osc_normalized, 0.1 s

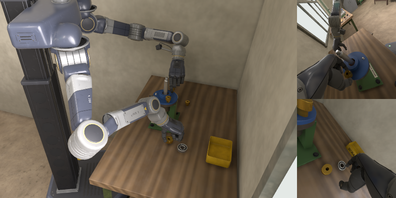R 460 -247 71, 0 -1 -100, 100 0 0, 32, tips 15 14 124, 15 79 125, 6 43 74, -10 40 66, -21 39 59. L 496 -6 191, 0 1 -100, 27 96 1, 14, tips 15 -26 124, 15 -67 125, 6 -44 75, -10 -40 66, -22 -39 60. Base. Camera 248 -970 821, 11 81 -58, 99 -12 2

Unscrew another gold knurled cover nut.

[0.000, 0.000, 0.000, 0.000, 0.000, 0.000, 0.33, 0.000, 0.000, 0.000, 0.000, 0.000, 0.000, 0.000, 0.000, 0.000, 0.000, 0.000, 0.000, 0.000, 0.000, 0.000, 0.000, 0.000, 0.000, 0.000, 0.000, 0.000, 0.79, 0.001, -0.032, 0.000, 0.001, 0.027, 0.000, 0.000, 0.000, 0.000, 0.000, 0.000, 0.000, 0.000, 0.000, 0.000, 0.000, 0.000, 0.000]
